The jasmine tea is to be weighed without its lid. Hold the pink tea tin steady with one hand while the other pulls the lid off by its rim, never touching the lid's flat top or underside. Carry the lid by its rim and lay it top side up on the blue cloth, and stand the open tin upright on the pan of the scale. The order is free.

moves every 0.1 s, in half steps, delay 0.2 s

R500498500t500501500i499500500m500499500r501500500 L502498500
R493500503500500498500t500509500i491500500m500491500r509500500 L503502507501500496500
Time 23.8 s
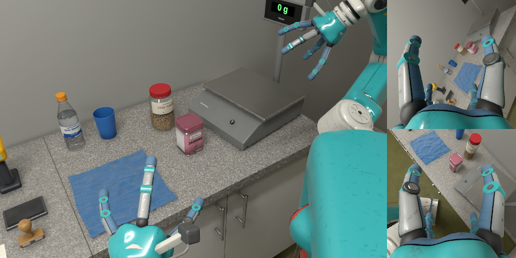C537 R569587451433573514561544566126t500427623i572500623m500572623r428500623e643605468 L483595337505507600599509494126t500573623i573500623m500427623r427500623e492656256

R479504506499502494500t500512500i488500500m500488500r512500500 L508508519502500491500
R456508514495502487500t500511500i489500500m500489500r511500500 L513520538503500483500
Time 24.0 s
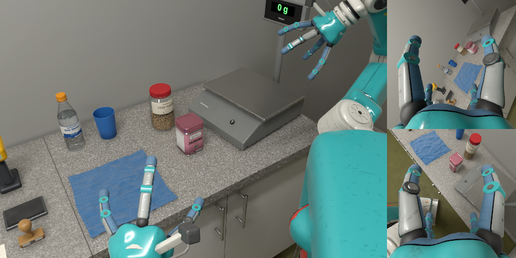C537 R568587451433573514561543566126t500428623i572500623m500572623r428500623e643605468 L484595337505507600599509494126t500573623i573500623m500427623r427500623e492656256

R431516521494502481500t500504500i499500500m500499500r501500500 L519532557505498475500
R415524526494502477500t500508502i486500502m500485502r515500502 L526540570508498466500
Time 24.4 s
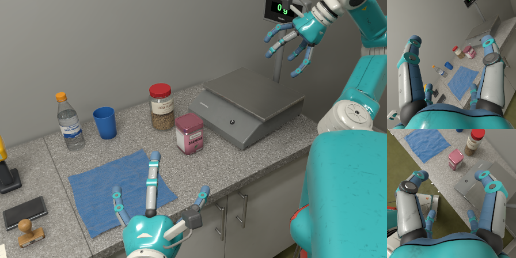C537 R557591455442581512567538564108t500440624i561500624m500561624r439500624e636598472 L487601347505503600600493495126t500573623i573500623m500427623r427500623e493661260

R410538529495504474500t500500498i503500498 L527544578507498464500e537556564
R412544529495504474500t500512500i483500499m500483499r517500499 L527548580507498464500
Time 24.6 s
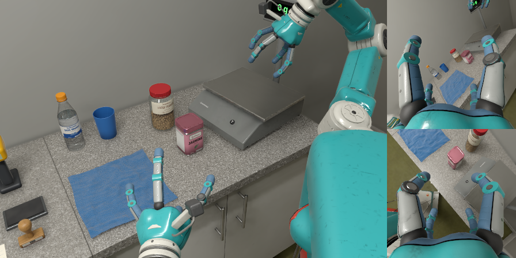C537 R547594458451587510572533562100t500441624i555500625m500554625r446500625e628593476 L490606355505499600598480495126t500573623i573500623m500427623r427500623e496666264

R413548527494504477500t500501500i501500500m500501500r499500500 L528550582507498464500
R419554525494504479500i503500500 L526556585508498466500
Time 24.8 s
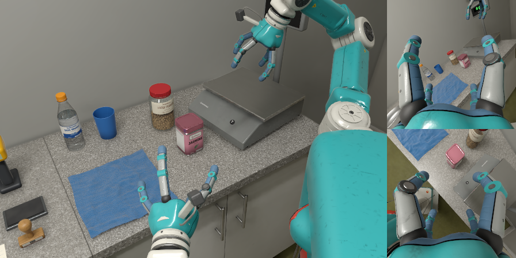C537 R537599461460591509576527560102t500442623i557500623m500557624r443500624e617591480 L493611364504495600594467495126t500573623i573500623m500427623r427500623e499672272

R423560525494504481500m500509499r491500499 L525560587508498466500
R427564522494502481500 L520564584507498470500
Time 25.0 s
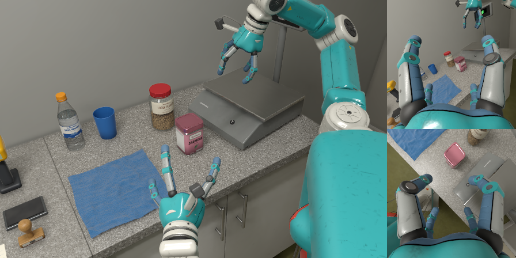C537 R528605464469595507579521558091t500446624i550500624m500550624r450500624e606590483 L495616373502492600589454495126t500573623i573500623m500427623r427500623e505678278

R429570522496502480500 L516568583507498474500
R433574521497502482500e429520503 L507572578506498478500
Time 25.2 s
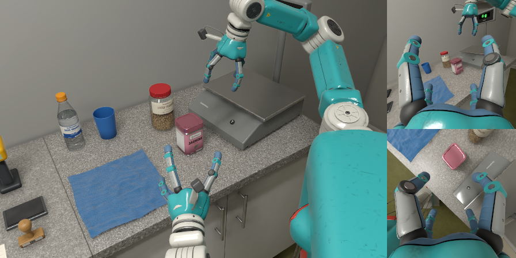C537 R520612466477597505581516556101t500442623i557500624m500556624r444500624e596592485 L498623382500488599582444493126t500573623i573500623m500427623r427500623e512683285

R435574521497502482500e431520499 L500578573503498485500
R439568520495504485500 L496578566500500490500
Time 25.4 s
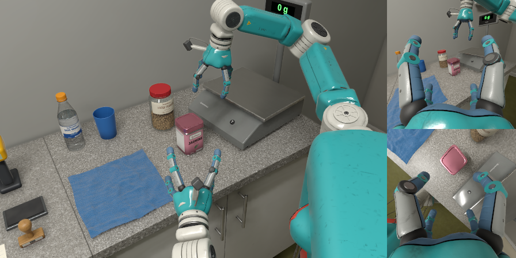C537 R512621469485599504582511556102t500442623i557500624m500557623r443500623e587594486 L499631391498486599577437492126t500573623i573500623m500427623r427500623e519687290

R440568517495504485500 L495576562500500492500
R452554515498502488500 L495560550501500494500e509500515
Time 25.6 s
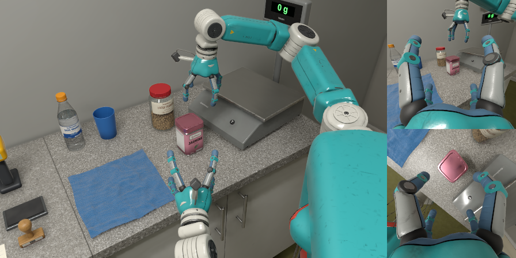C537 R503631471493600502584505554102t500442623i557500624m500557623r443500623e576598485 L498642401497485599573432492126t500573623i573500623m500427623r427500623e525690294

R469536510499500492500 L496540533
R487516505499500496500 L499520516
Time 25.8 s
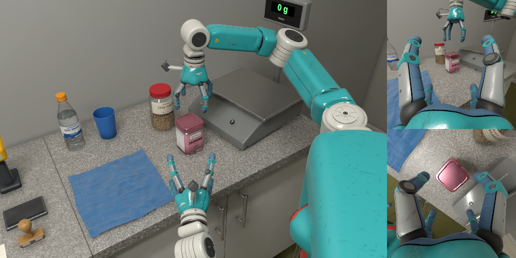C537 R499637473497600500584502553102t500442623i557500624m500557623r443500623e572599485 L498648406496485599572431492126t500573623i573500623m500427623r427500623e525690295

L501506506500500500500
R500498500
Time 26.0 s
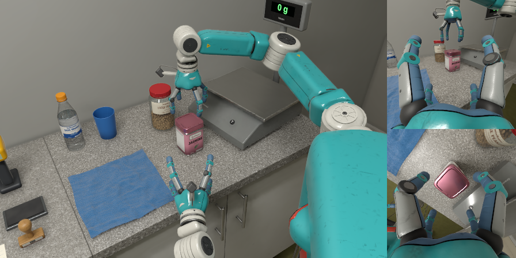C537 R496640474500600500584500553102t500442623i557500624m500557623r443500623e567602484 L497652409496485599571430492126t500573623i573500623m500427623r427500623e526690296

hold
hold
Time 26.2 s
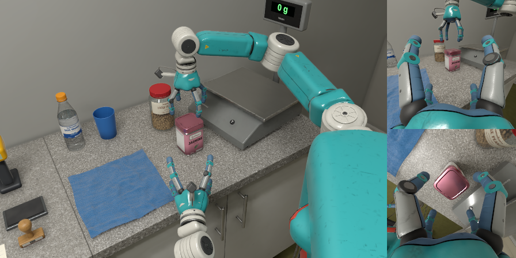C537 R496641474500600500584500553102t500442623i557500624m500557623r443500623e566602484 L497652409496484599571430492126t500573623i573500623m500427623r427500623e526689296

hold
R502496500
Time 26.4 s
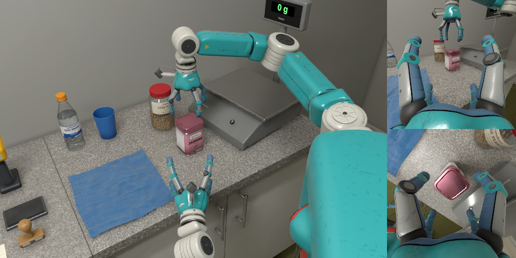C537 R496640474500600500585500553102t500442623i557500624m500557623r443500623e566602484 L497652409496485599571430492126t500573623i573500623m500427623r427500623e526689296

R504494499 L504494497
hold
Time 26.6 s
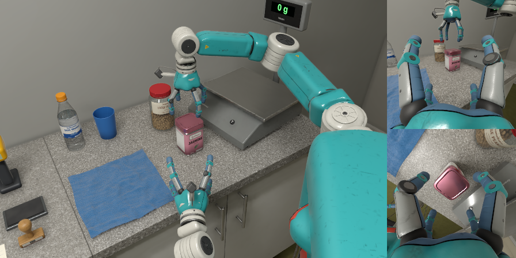C537 R496640474500600500584500553102t500442623i557500624m500557623r443500623e566602484 L497652409496485599571430492126t500573623i573500623m500427623r427500623e526689296

R502494498
hold
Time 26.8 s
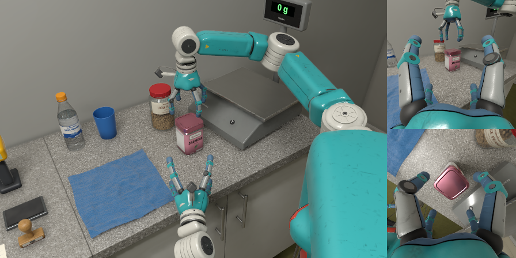C537 R496640474500600500584500554102t500442623i557500624m500557623r443500623e566602484 L497652409496485599571430492126t500573623i573500623m500427623r427500623e526690296

hold
R504510499t500505500i496500500m500496500r504500500
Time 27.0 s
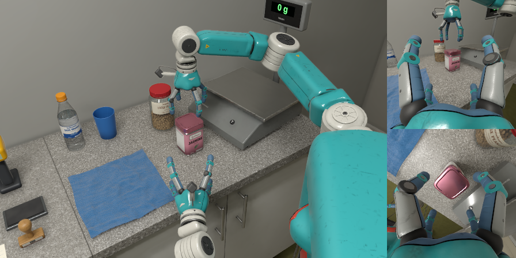C537 R496640474500600500584500553102t500442623i557500624m500557623r443500623e566602484 L497652409496485599571430492126t500573623i573500623m500427623r427500623e526690296

R506526499500498500500
R506542501t500501500i500500499m500498500r502500500
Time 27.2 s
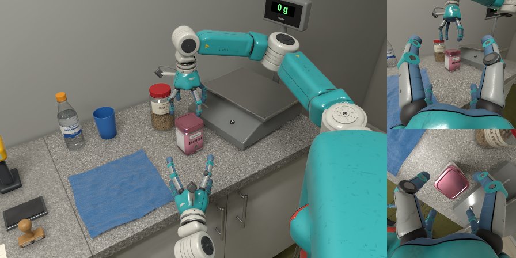C537 R496641473500600500584500554101t500443623i557500623m500557623r443500623e567602484 L497652409496485599571430492126t500573623i573500623m500427623r427500623e526690296

R504552499500498500500t500507500i490500500m500489500r511500500
R504556499t500501500i499500500m500499500r501500500
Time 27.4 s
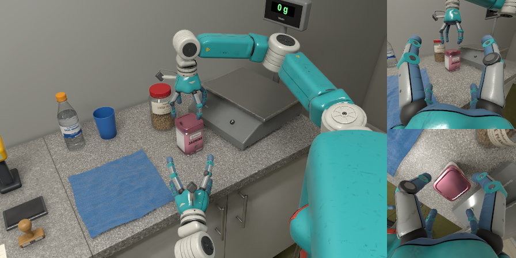C537 R496644473500600500584500554095t500446623i555500623m500555623r445500623e567603484 L497652409496485599571430492126t500573623i573500623m500427623r427500623e526690296

R504552499t500505500i490500500m500490500r510500500
R502550500t500498500i503500500m500504500r496500500
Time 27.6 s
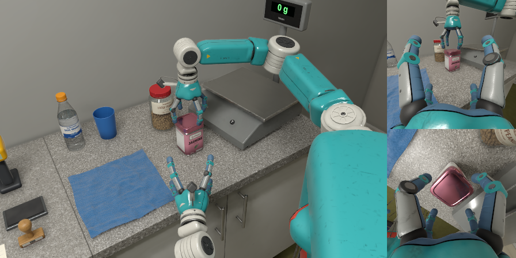C537 R497650473500600500584500555090t500448623i552500623m500551623r449500623e568605485 L497652409496485599571430492126t500573623i573500623m500427623r427500623e526690296

R502550500
R502540498m500505500r495500500
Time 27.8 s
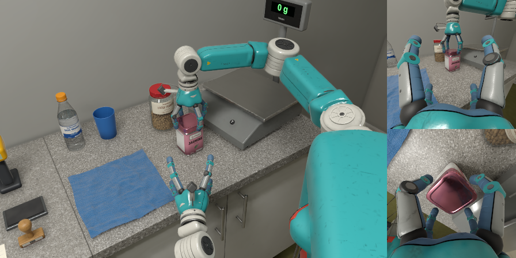C537 R497656474500600500584500555086t500449623i549500623m500549623r451500623e568607485 L497652409496485599571430492126t500573623i573500623m500427623r427500623e526690296

R502526500
R502512500
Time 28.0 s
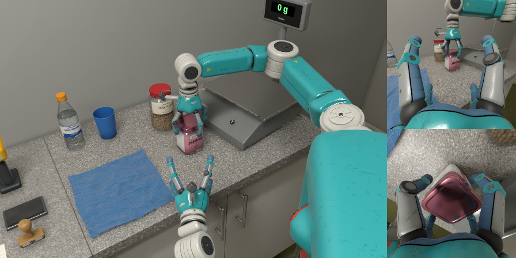C537 R497662474500600500584500555091t500448624i552500623m500552623r448500623e568609486 L497652409496485599571430492126t500573623i573500623m500427623r427500623e526690296

hold
hold
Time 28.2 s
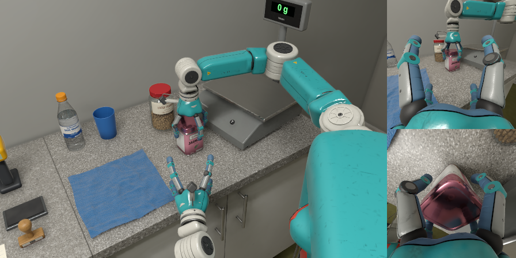C537 R497664474500600500584499555092t500447623i553500623m500553623r447500623e569610486 L497652409496485599571430492126t500573623i573500623m500427623r427500623e526690296

hold
R500498500t500510500i492500500m500492500r508500500
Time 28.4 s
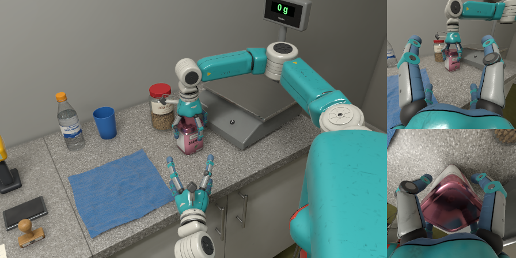C537 R497664474500600500584500555092t500447623i553500623m500553623r447500623e569610486 L497652409496485599571430492126t500573623i573500623m500427623r427500623e526690296

Rt500513500i489500500m500488500r512500500
R502500500i489500500m500488500r512500500
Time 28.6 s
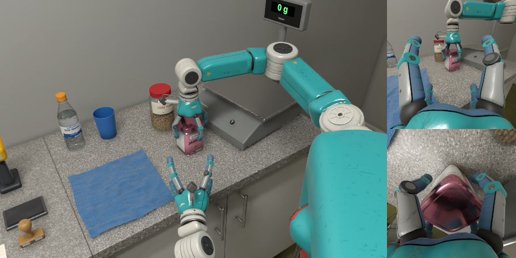C537 R497664474500600500584500555092t500447623i553500623m500553623r447500623e569610486 L497652409496485599571430492126t500573623i573500623m500427623r427500623e526690296

Ri489500500m500489500r511500500
Rt500491500i499500500m500495500r505500500
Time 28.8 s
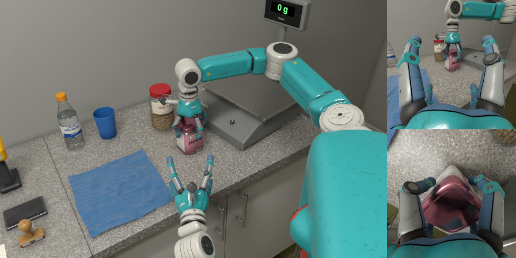C537 R497665474500600500584500555076t500456624i546500623m500545623r455500623e568610486 L497652409496485599571430492126t500573623i573500623m500427623r427500623e526690296

Rt500500499i499500500m500499500r501500500
Rt500515497i480500496m500480496r519500496
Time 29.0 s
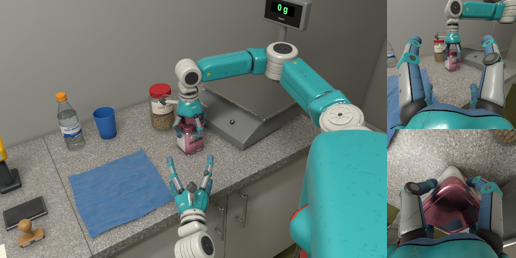C537 R497665474500600500584500555071t500458624i543500624m500542623r459500623e569610486 L497652409496485599571430492126t500573623i573500623m500427623r427500623e526690296

Rt500531491i461500486m500463486r537500486
Rt500536486i451500476m500453475r547500475
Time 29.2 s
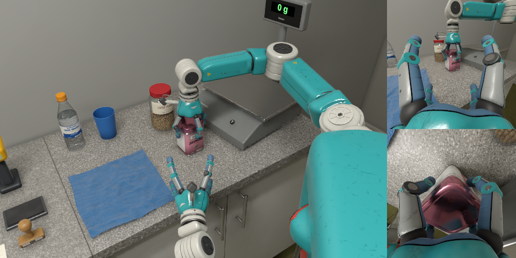C537 R497665474500600500584500555074t500455623i544500624m500542623r459500623e569610486 L497652409496485599571430492126t500573623i573500623m500427623r427500623e526690296

hold
Rt500533487i454500478m500455477r544500477
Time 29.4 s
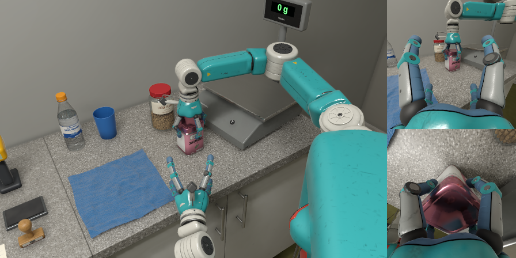C537 R497665474500600500584500555068t500459623i542500623m500540623r461500623e569610486 L497652409496485599571430492126t500573623i573500623m500427623r427500623e526690296

R500492498t500531489i456500481m500458480r542500480
R501480494500502500500t500530490i458500482m500459482r541500481
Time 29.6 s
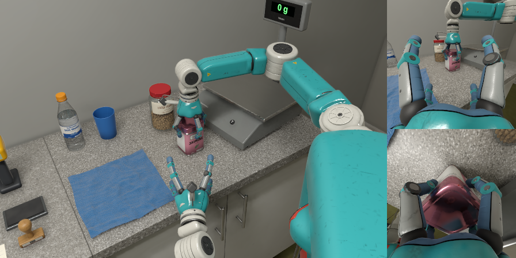C537 R497665474500600500584500555067t500459623i542500623m500540623r462500623e569610486 L497652409496485599571430492126t500573623i573500623m500427623r427500623e526690296

R501470484500506500500t500529490i459500483m500460482r540500482
R500474459500518500500t500528490m500461483r539500482 L502496500
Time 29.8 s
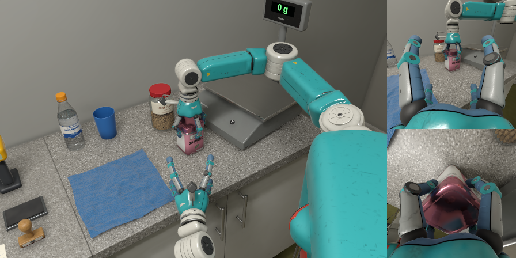C537 R497665473500600500584499554067t500459623i542500623m500540623r462500623e568610486 L497652409496485599571430492126t500573623i573500623m500427623r427500623e526690296

R502486435498530500500
R501494420498536500500
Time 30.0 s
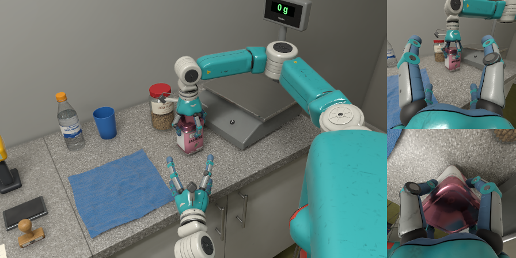C537 R497661469500600500587499549067t500459623i542500623m500540623r461500623e567609485 L497652409496485599571430492126t500573623i573500623m500427623r427500623e526689296

R500496416500536500500
R500496414500538500500e469494488
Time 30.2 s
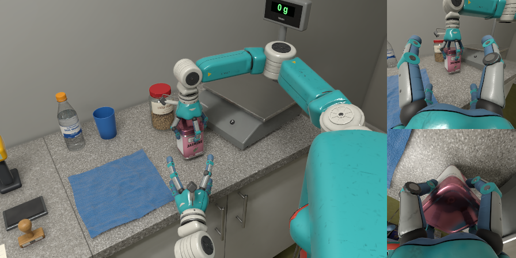C537 R497661463500600500592500540067t500459623i542500623m500540623r461500623e567609485 L497652409496485599571430492126t500573623i573500623m500427623r427500623e526689296

R500498416500538500500t500528491i460501484r539501483
R500500427500534500500
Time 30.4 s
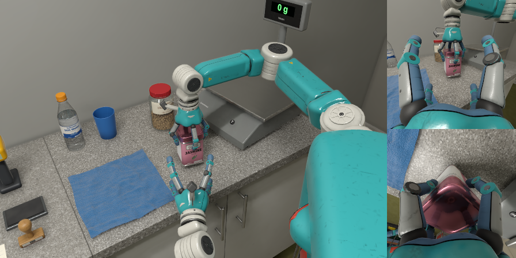C537 R496661452500600500597500524067t500459623i542500623m500540623r461500623e562609483 L497652409496485599571430492126t500573623i573500623m500427623r427500623e526690296

R501506441500526500500
R502514465498516500500
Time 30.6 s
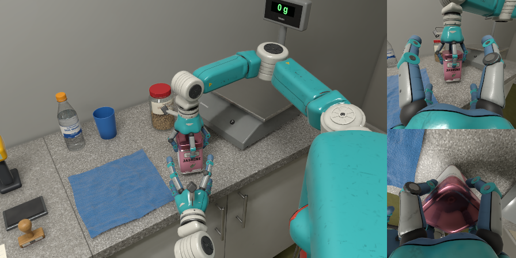C537 R496661444500600500599500511067t500459623i542500623m500540623r461500623e558609482 L497652409496485599571430492126t500573623i573500623m500427623r427500623e526690296

R502516487
R504510497
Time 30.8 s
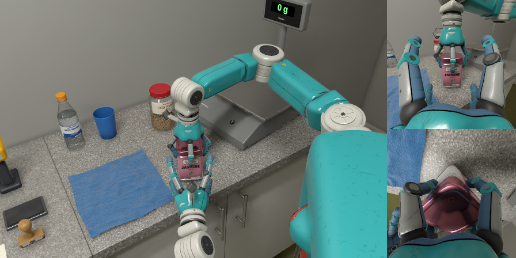C537 R496663440500600500600500506067t500459623i542500623m500540623r461500623e557609481 L497652409496485599571430492126t500573623i573500623m500427623r427500623e526690296

R502502500
hold
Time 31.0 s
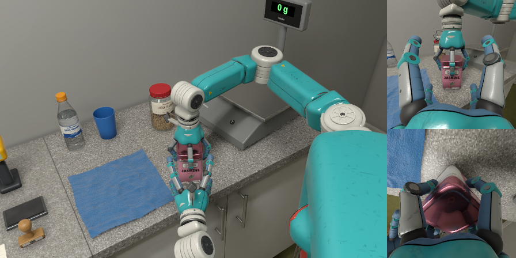C537 R496665439500600500600500504067t500459623i542500623m500540623r461500623e556610481 L497652409496485599571430492126t500573623i573500623m500427623r427500623e526690296

hold
Rt500521494i468501490m500469489r530501489
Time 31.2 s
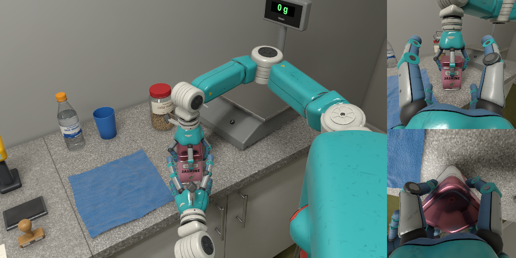C537 R496665439500600500600500504067t500459623i542500623m500540623r461500623e556611481 L497652409496485599571430492126t500573623i573500623m500427623r427500623e526690296

Rt500507499i489500498m500489498r511500498 L500498502
R502496500t500499500i501500500m500501500r499500500 L501502514
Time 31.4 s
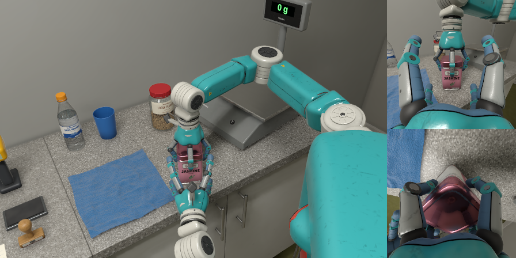C537 R496665439500600500600500504067t500459623i542500623m500540623r461500623e556611481 L497652409496485599571430492126t500573623i573500623m500427623r427500623e526690296

Rt500498500i502500500m500502500r498500500 L502506530
Rt500497500i503500500m500503500r497500500 L502510553
